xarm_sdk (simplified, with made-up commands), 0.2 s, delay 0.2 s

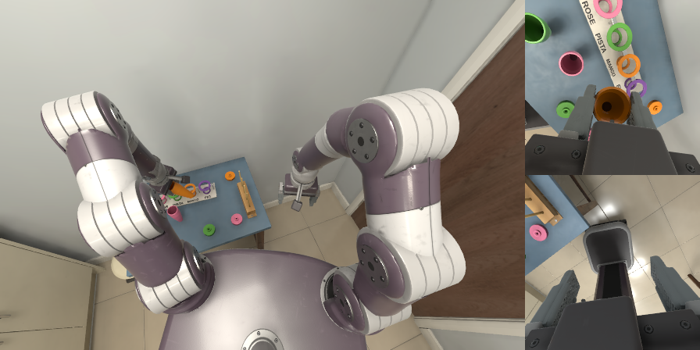R 341 -79 290, 0 0 -100, 0 -100 0, 94. L 393 397 222, 25 11 -96, 95 -20 23, 43. Base. Camera 13 8 914, 56 5 -83, 9 -100 0
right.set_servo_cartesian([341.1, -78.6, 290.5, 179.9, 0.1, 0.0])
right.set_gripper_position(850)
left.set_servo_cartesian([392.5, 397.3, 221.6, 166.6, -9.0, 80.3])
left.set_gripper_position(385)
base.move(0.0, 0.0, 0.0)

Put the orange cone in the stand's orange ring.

right.set_servo_cartesian([341.2, -78.7, 290.4, 180.0, 0.1, 0.0])
left.set_servo_cartesian([430.8, 401.1, 230.6, 169.9, -22.6, 69.9])
left.set_gripper_position(314)
base.move(0.1, -0.1, 0.0)
